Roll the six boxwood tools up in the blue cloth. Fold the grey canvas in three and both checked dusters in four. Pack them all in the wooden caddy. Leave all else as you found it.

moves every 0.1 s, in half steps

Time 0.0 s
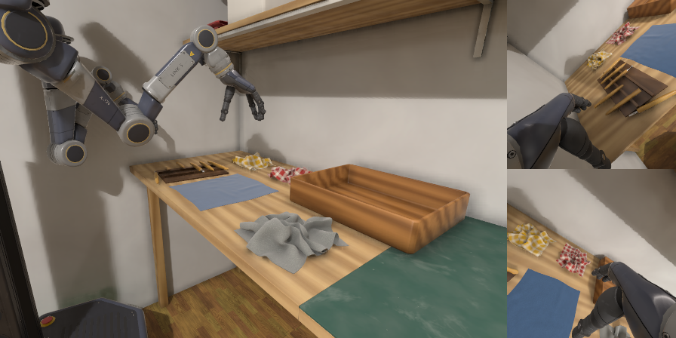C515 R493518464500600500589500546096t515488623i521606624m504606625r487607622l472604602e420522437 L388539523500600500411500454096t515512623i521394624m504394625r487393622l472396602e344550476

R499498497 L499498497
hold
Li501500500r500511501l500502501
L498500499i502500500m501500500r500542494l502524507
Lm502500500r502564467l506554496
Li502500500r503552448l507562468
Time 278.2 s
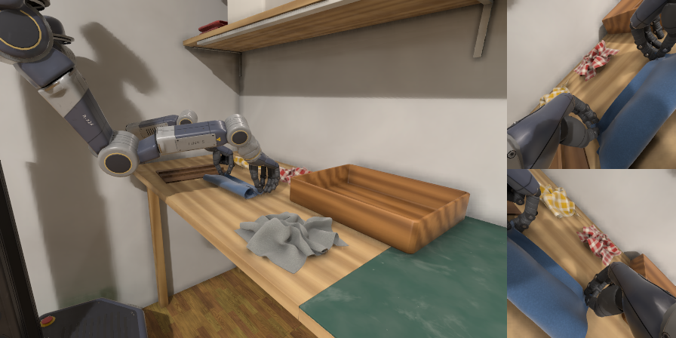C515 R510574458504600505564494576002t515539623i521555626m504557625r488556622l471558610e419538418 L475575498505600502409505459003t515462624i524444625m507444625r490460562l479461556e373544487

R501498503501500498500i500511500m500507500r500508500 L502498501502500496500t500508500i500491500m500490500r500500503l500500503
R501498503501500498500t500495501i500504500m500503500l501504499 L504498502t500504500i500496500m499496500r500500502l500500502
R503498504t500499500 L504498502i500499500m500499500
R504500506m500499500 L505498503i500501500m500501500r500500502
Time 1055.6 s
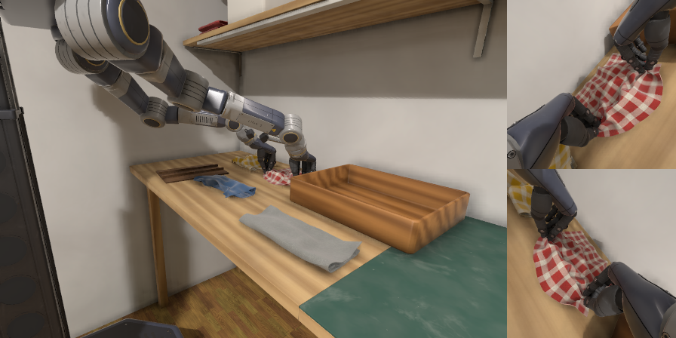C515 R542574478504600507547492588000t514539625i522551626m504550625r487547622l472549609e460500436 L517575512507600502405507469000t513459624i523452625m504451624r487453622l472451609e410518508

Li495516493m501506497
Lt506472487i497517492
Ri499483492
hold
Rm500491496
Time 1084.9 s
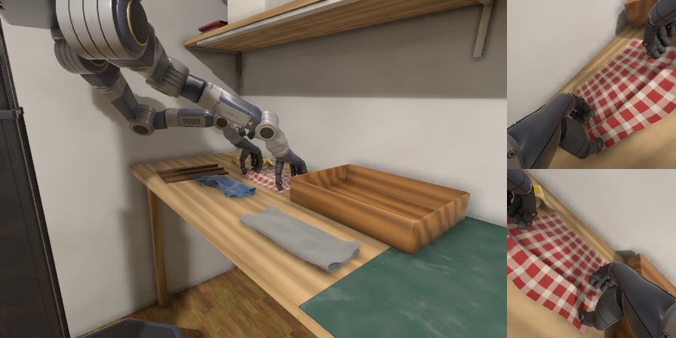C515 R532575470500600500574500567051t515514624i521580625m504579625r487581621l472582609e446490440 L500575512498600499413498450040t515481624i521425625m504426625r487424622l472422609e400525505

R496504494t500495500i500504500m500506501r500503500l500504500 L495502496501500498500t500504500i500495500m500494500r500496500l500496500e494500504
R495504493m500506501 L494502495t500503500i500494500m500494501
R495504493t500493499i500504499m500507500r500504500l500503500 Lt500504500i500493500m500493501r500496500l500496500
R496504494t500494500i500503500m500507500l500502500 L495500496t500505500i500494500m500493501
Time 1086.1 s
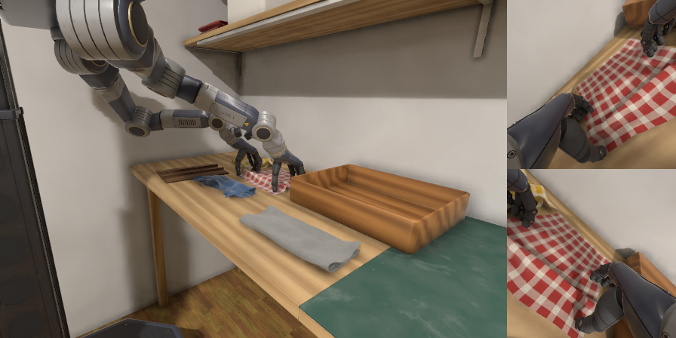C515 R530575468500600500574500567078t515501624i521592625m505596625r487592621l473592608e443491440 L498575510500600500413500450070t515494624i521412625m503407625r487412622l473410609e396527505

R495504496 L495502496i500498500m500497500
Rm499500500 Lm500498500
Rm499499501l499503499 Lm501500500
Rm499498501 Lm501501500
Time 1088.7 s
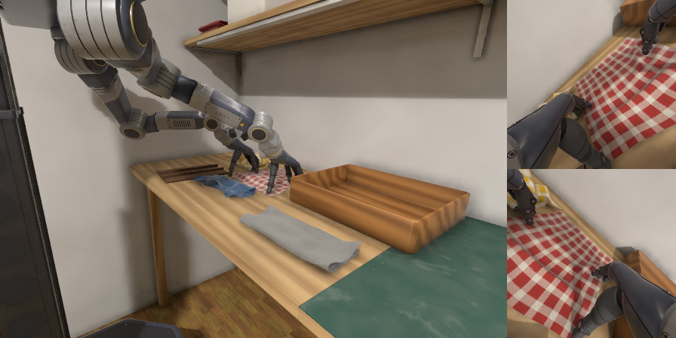C515 R527575465500600500574500567096t515487623i521604625m504608625r487607621l472605602e440491440 L494575508500600500413500450096t515512623i521398626m504392626r487394622l472395602e392529504

R497492496 L499492497m500504500
R499484497 L499482497m500504500
R501478498m500499500 L501476498m500501500
R499480497t500507502i500496501m501496500r501495500l500497502 L501478498499500502500t500490502i500501500m500504500r500504500l500503502
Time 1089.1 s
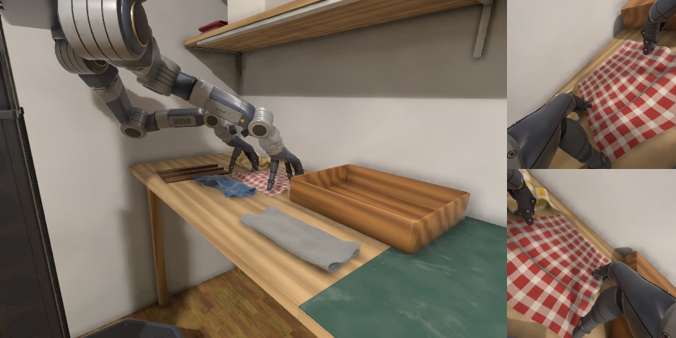C515 R527572465500600500574500567096t515488623i521604625m503603626r487607621l472605602e440489440 L494572508500600500413500450096t515512623i521398626m504395625r487394622l472395602e392528504

R500486500t500515502i500488501m501489500r501488500l500491505 L501486498t500482502i500509500m500511500r500512500l501509505
Rm500489499r500488500 L503492499m500512500
R504496502i500493499m500489500r500488500l501491504 L504496500t500488500i500506499m500512500r500511500l501509504
R505496503i500493499m500488500r500488500l501490503e514492503 L505498503t499490500i500507499m500512500r500512500l500509503
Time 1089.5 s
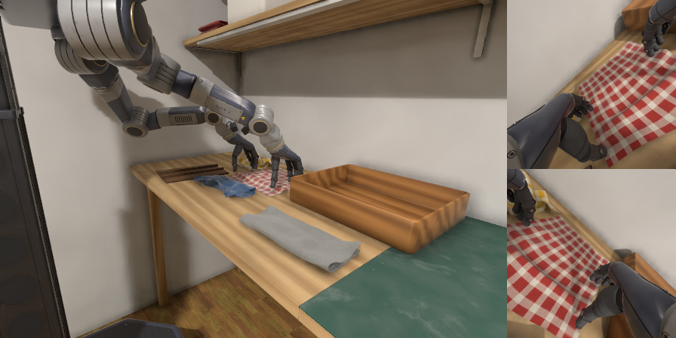C515 R528570466500600500574501567072t515504627i521591626m504590625r488592621l472594607e440488440 L494570508499600499413499450070t515493625i521408626m504409625r487408622l473406607e394527505

R507498503i500491499m500488500r500488500l500490502 L507498503501500498500t499489500i500510500m500512500r500512500l500509502
R508498502t500501498i500489500m500489500r500488500l500492501 L509496504t500494500i500511500m500512500r500512500l500508501
R510498503501500498500t500507499i500490500m500495500r500495500l500494500 L511496505t500497500i500510500m500505500r500505500l500506500
R511498505t500509500i500495500m500496500r500495500l500494500 L513496506t500498500i500504500m500504500r500505500l500506500
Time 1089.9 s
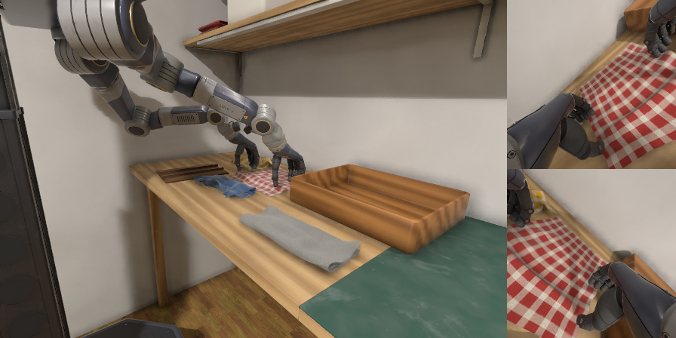C515 R530570467500600500574500567056t515508625i521578626m504578625r488580622l473583609e442487441 L497570510500600500413500450049t515486625i521421626m504421626r487420622l473417609e395526506

R511498505t500510500i500497500r500498500 L514498507t500501500i500500499m500501500l500505500
R511498505t500505500i500496500m500497500 L514498507t500494499i500502499m500503499e514488509
R512498508t500501500i500499500m500499500 L513498506501500498500t500498500i500502500m500501500
R512496508503500499500t500504500i500498500m500499500 L512498508t500495499i500503500m500502499
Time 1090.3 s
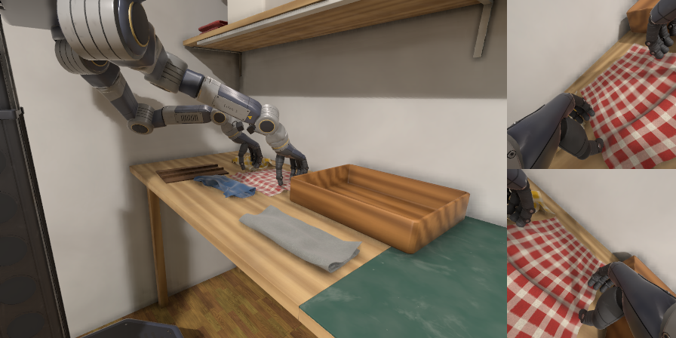C515 R532570469500600500574500567047t515514625i521576625m504576625r488578622l472580609e445487441 L500570512500600500413500450044t515482624i521423625m504423625r487422622l473421609e398524507

R510496507t500502500i500502500m500501500 L514496507t500501500i500501500m500499500
R511498505i500501500 L514496507503500499500
R513500506 L513498506
R511500505501500498500 L512498508
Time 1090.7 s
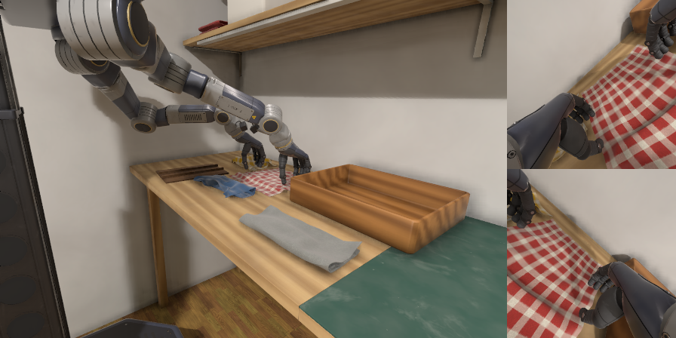C515 R535570471501600501574499567045t515517625i521577625m504577625r488578622l472580609e447488441 L503570514501600501413501450044t515483624i521424625m504423625r487423622l473421609e401523507

R509498504 L512498508
R509498504 L511498505501500498500
R509498504 L510498503
R507498503 L507498503
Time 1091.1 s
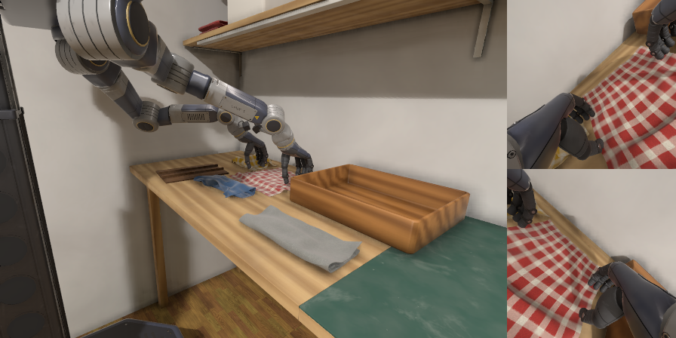C515 R537570473501600501574498567045t515517625i521577625m504577625r488578622l472580609e449488440 L505570516501600501413502450045t515483624i521424625m504423625r487423622l473421609e403522507

R505498503 L507498503
R504498500 L505498503
R503498499
Re504494500
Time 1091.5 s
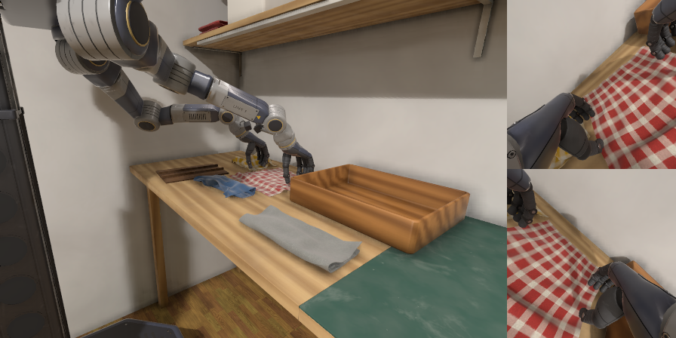C515 R538570473501600501574498567045t515517625i521577625m504577625r488578622l472580609e450488440 L506570517501600501413502450045t515483624i521424625m504423625r487423622l473421609e404522508

hold
hold
R496508494 L500506496
R495514493 L500514496
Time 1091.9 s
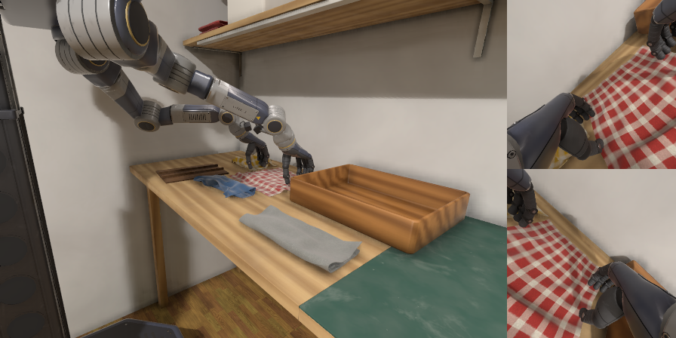C515 R538571473501600501574498567045t515517625i521577625m504577625r488578622l472580609e450488440 L507571517502600501413502450045t515483624i521424625m504423625r487423622l473421609e404522507

R495518493 L500518496
R495516493 L499516497
R495514496 L499512497
R499510497 L499508497
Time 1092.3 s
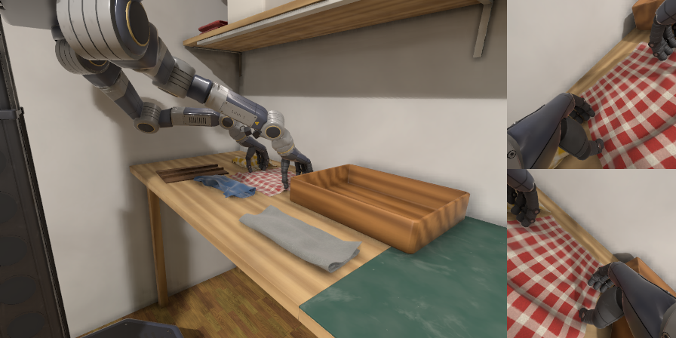C515 R537574472501600501574498567045t515517625i521577625m504577625r488578622l472580609e450490440 L507574516501600501413502450045t515483624i521424625m504423625r487423622l473421609e404523506

R499506497 L500506500
R499504497 L500506500
L499502497
hold
hold
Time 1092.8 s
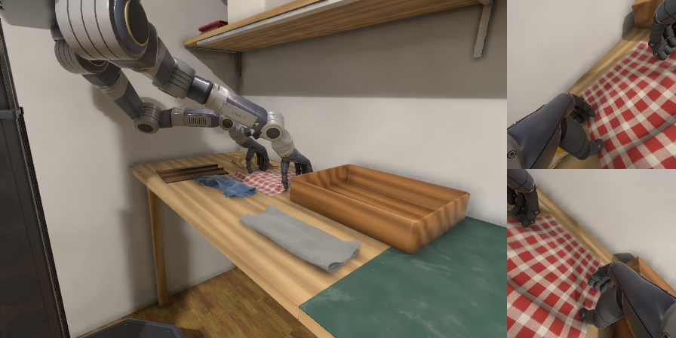C515 R537575472501600501574499567045t515517625i521577625m504577625r488578622l472580609e450491440 L507575516502600501413502450044t515483624i521424625m504423625r487423622l473421609e404523506

Rt500504500i500496500m500496500r500496500l500495500 Lt500496500i500503500m500504500r500504500l500505500
Rt500505500i500495500m500495500r500495500l500494500 Lt500495500i500504500r500505500
Ri500495500m500495500r500495500 Lm500504500r500505500l500506500
Rt500505500i500495500m500495500r500495500l500494500 Lt500496500i500504500m500504500r500505500l500505500
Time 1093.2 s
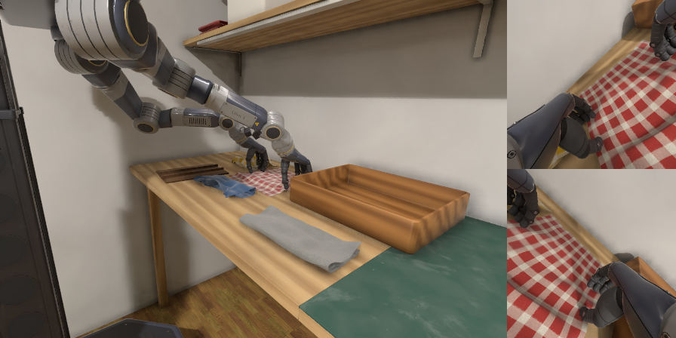C515 R537575472501600501574499567038t515519625i521571625m504572625r488573622l472574609e450491440 L506575516501600501413502450037t515479624i521427625m504427625r487428622l473426609e404523506

Rt500505500i500495500m500495500r500495500l500495500 Lt500496500i500504500m500504500r500505500l500505500
Rt500505500i500495500m500495500r500495500l500495500 Lm500504500r500505500l500505500
Rt500506500i500495500m500495500r500495500l500495500 Lt500496500i500503500m500504500r500506500l500505500
Rt501506500i500495500m500495500r500495500l500495500 L500502500500500500500t501496500i500503500m500504500r500506500l500505500
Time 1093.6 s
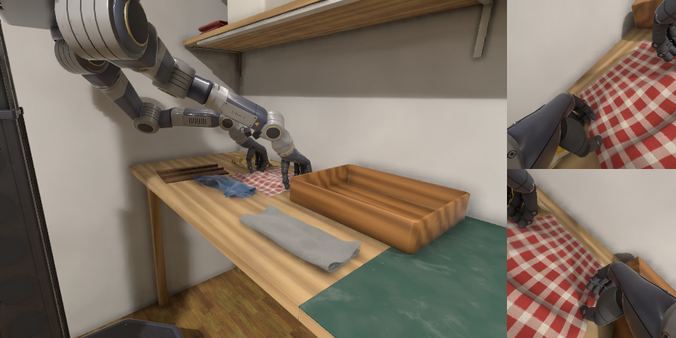C515 R537575472501600501574499567030t514522625i521566625m504566625r488567622l472568609e450491440 L506575516501600501413502450031t514477624i521431625m504431625r487433622l472432609e404523506

Rt501507500i500495500m500495500r500495500l500495500 Lt501495500i500503500m500504500r500506500l500505500
Rt501507500i500494500m500495500r500495500l500495500 Lt500495500i500503500m500504500r500506500l500505500
Rt500507500i500494500m500495500r500495500l500495500 L501502498t500495500i500503500m500504500r500506500l500505500
Rt500508499i500494500m500495500r500495500l500495500 Lt500495500i500503500m500504500r500506500l500505500
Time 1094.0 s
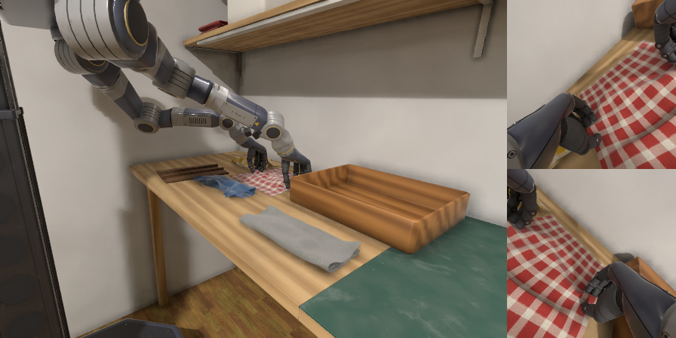C515 R537575472501600501574499567016t515528625i521558626m504559626r488560622l472561609e450491440 L507575516501600500413501450021t515472625i521435625m504437625r487442622l472439609e404523506

Rt500508499i500494500m500495500r500495500l500495500 Lt500495500i500503500m500504500r500506500l500505500
Rt500508500i500494500m500494500r500495500l500495500 Lt500494500i500503501m500504501r500506500l500505500
R501504498t500506500i500494500m500494500r500495500l500495500 Lt500494499i500504500m500504500r500506500l500505500
Rt500502500i500493499m500494500r500495500l500495500 Lt500494500i500505500m500505500r500506500l500505500
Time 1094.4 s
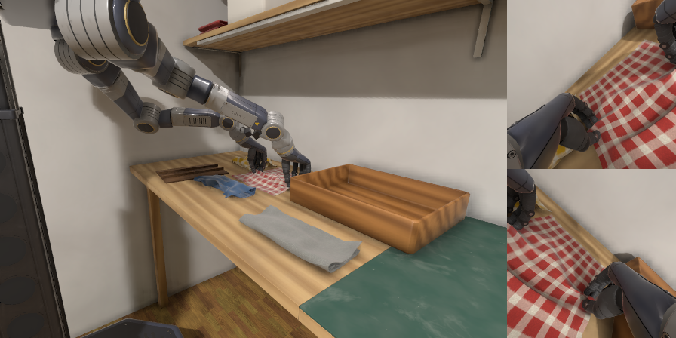C515 R537575472501600501574498567007t515533625i521554626m504555626r488555622l472556609e450491440 L507575516501600501413501450012t515467625i521439626m504441626r487448622l472444609e404523506

Ri500493498m500493499r500495500l500495500 Lt500495500i500506500m500505500r500505499l500505500
Rm500493499r500495500l500495500 Lt500496500m500505500l500505500
Rt501513497i499495498m500497498r500495500 Lt500494500i500505500m500505500
Rt502521493i499493497m500497497 Lt500494500i500506500m500505500
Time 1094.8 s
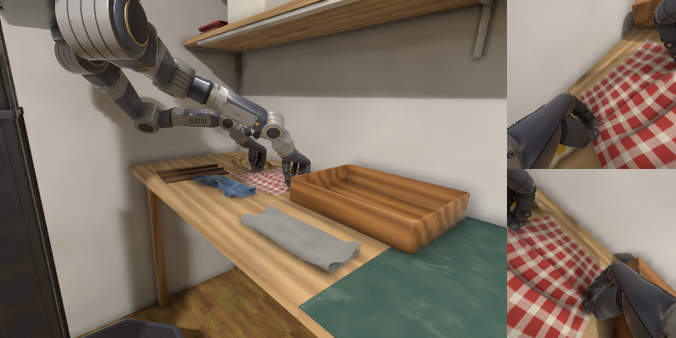C515 R537575473501600501574498567000t515533625i521547625m504549625r488548622l472549609e450491440 L507575516502600501413502450001t514462625i521445626m504447626r487453621l472451609e404523506

Rt503528490i499489495m501495496 Lt501494500i500506500m500505500
Lt501492499i500508498m500506499
Lt501491497i500506498m500503498
Ri495491496 Lt502481494i499509497m500506497
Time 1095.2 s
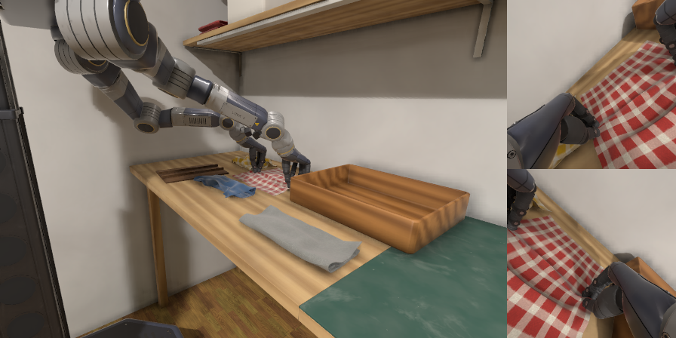C515 R537575472501600501574498567000t515535625i524546624m505550625r488547622l472549609e450491440 L507575516502600501413502450000t515462626i521450626m504449626r487453621l472451609e404523506

Lt503473490i499512495m500508496
Lt503472489i499513495
Ri500489495
hold
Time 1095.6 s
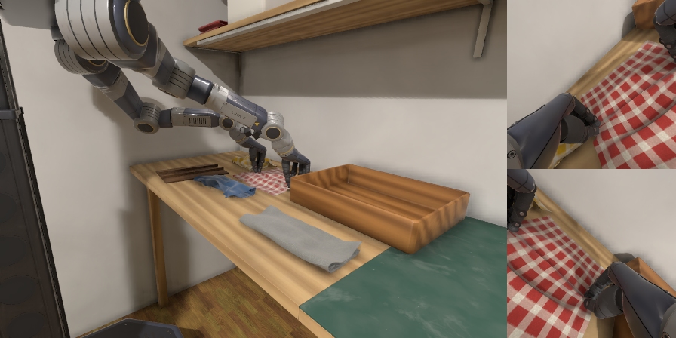C515 R537575473501600501574498567000t513535625i519548625m505550625r488547622l472549609e450491440 L507575516502600501413502450000t515459625i524449626m503451625r487453621l472451609e404523506

Lt502474490m502507497
hold
hold
hold
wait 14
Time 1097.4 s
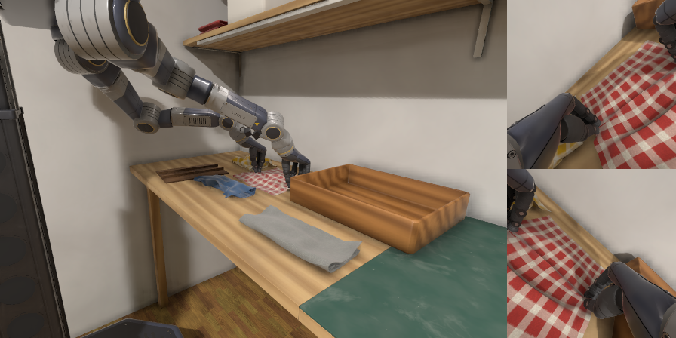C515 R537575473501600501574498567000t513535625i519547624m505550625r488547622l472549609e450491440 L507575517502600501413502450000t516458625i525449626m505450626r487453621l472451609e404523506

R500498496 L499498497
R500492496 L499492497e504490506
R500486496 L499486497
R499480497 L499480497
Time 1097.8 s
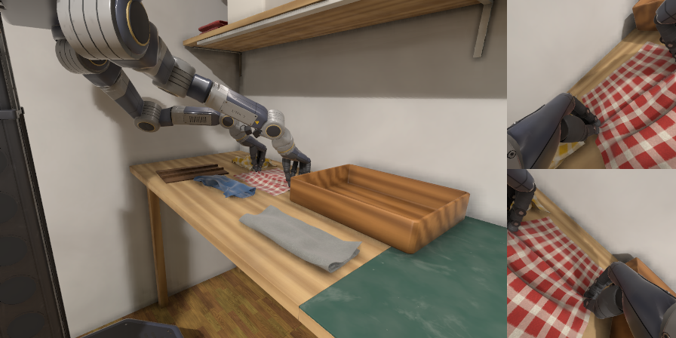C515 R537573472501600501574498567000t513535625i519547624m505550625r488547622l472549609e450490440 L507573516501600501413501450000t516458625i525449626m505450626r487453621l472451609e404522507

R499474497 L499474497
R499470497e505478504 L498470499
R499472497 L498470499
R499476497 L499474497
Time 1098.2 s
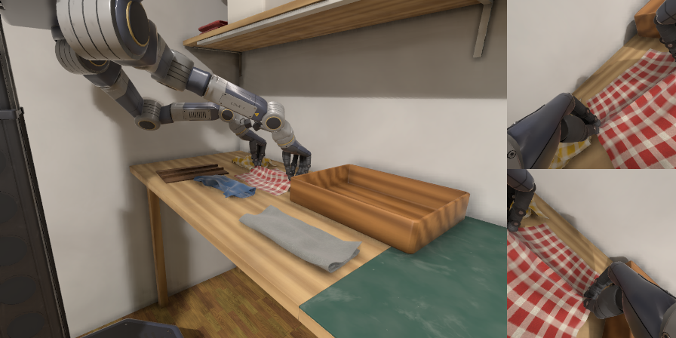C515 R537567472501600501574498567000t513535625i519547624m505550625r488547622l472549609e449486441 L507567517502600501413502450000t516458625i525449626m505450626r487453621l472451609e404521508

R499484497 L499484497
hold
hold
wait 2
R501488498 L501488498
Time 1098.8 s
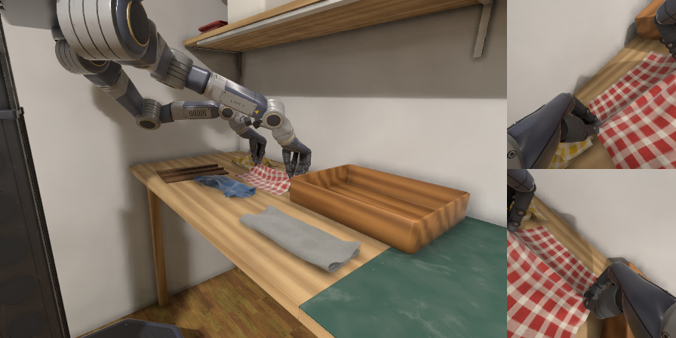C515 R537566472501600501574498567000t513535625i519547624m505550625r488547622l472549609e448485441 L507566516501600501413502450000t516458625i525449626m505450626r487453621l472451609e404520509

R504476500501500498500 L502476501501500498500
R506468501504498497500 L504466502502502496500
R506464501 L505462504
R506460501502498496500e504480502 L506460505504502497500
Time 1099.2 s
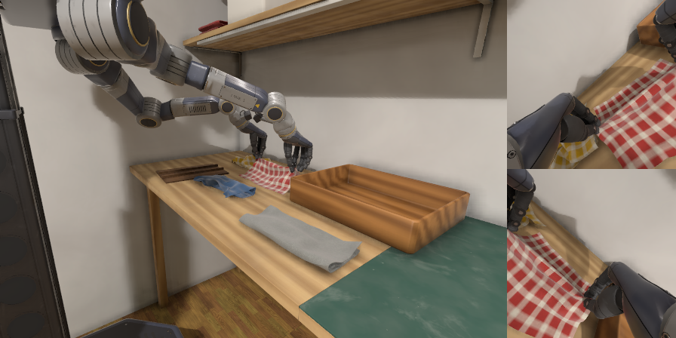C515 R538561473502600502574497568000t513535625i519547624m505550625r488547622l472549609e448482441 L507561517503600501413503451000t516458625i525449626m505450626r487453621l472451609e405518510

R508460502502498496500e504478502 L505460503504502497500
R508462502504500497500e504480502 L505462503502500496500e505482512
R508464502504500497500 L507466503502500496500
R509466504504500497500 L508466506503500495500
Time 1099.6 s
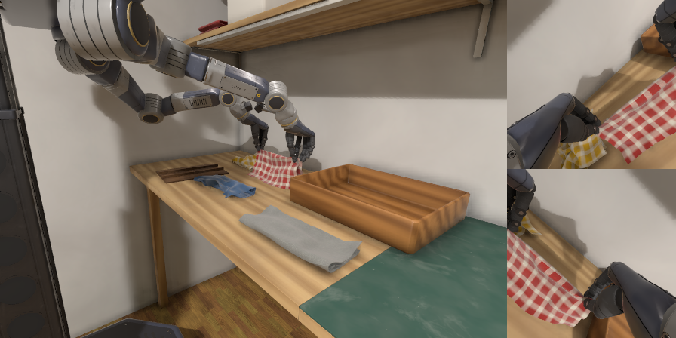C515 R540551474505600505573493568000t513535625i519547624m505550625r488547622l472549609e448478441 L509551519506600503413507451000t516458625i525449626m505450626r487453621l472451609e406514512

R511472505504500497500 L507470503503500495500
R513472506504500495500 L508470506504500495500
R513472506504500495500 L511472505504500497500
R513474506504500495500 L509474504502500496500
